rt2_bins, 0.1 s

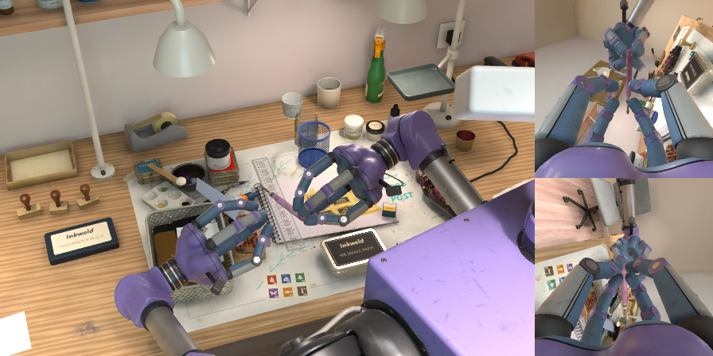R 569 -69 985, 0 94 -33, 87 16 47, 12, tips 0 -16 179, 17 0 178, 2 16 179, -15 -1 178. L 620 11 962, 0 -97 26, -87 -13 -48, 31, tips 0 26 179, 25 0 179, 0 -25 179, -25 0 179. Camera -270 502 1946, 66 -38 -65, -51 -86 -1

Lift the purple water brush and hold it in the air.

0 128 132 129 131 128 128 255 128 128 128 128 128 128 128 128 128 128 128 128 128 128 128 128 128 128 213 128 128 128 128 128 128 128 128 128 128 128 128
